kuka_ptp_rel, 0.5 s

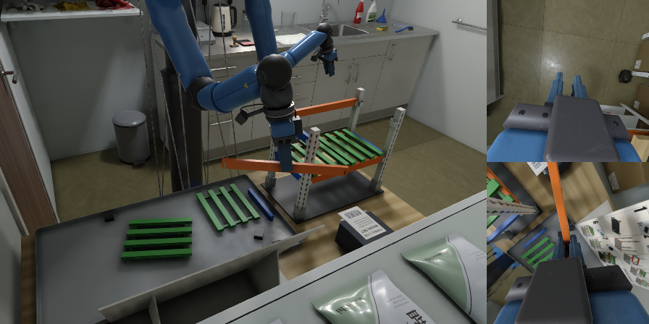R joints 7 40 85 6 -111 -51, 673 -263 276, 24 7 -97, 72 -68 12, 12. L joints 77 11 109 1 -98 -5, 193 690 173, 10 38 -92, 95 -31 -3, 22. Torso joints 774. Base. Camera 1064 -825 730, -57 60 -56, 70 71 5

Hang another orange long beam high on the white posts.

R: PTP_REL {A1 -12.50, A2 9.81, A3 -9.89, A4 0.19, A5 0.79, A6 -4.13}
R: GRIP(0.0)
L: PTP_REL {A1 0.01, A2 -0.03, A3 0.06, A4 0.00, A5 -0.03, A6 0.00}
